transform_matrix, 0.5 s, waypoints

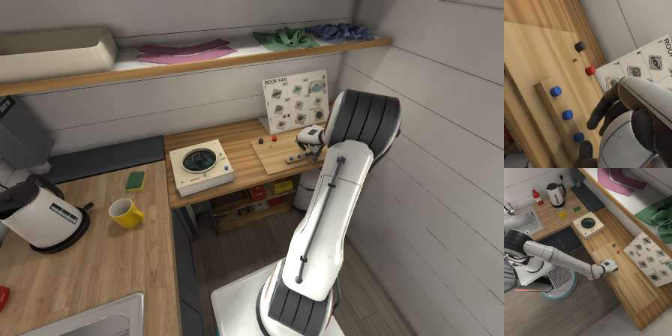R 592 -436 46, 15 -35 -92, 96 27 6, 10, tips 24 45 154, 25 89 156, 9 62 105, -14 57 94, -30 56 84. Camera 15 123 725, 63 -27 -73, -40 -92 0
matrix: -0.230 0.961 0.153 0.592 0.896 0.271 -0.351 -0.436 -0.379 0.056 -0.924 0.046; gripper: 0.010; thumb: 0.024 0.045 0.154; index: 0.025 0.089 0.156; middle: 0.009 0.062 0.105; ring: -0.014 0.057 0.094; little: -0.030 0.056 0.084

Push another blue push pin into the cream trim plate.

matrix: -0.229 0.961 0.154 0.591 0.896 0.270 -0.353 -0.436 -0.381 0.057 -0.923 0.033; thumb: 0.024 0.044 0.155; index: 0.025 0.089 0.157; ring: -0.014 0.057 0.095
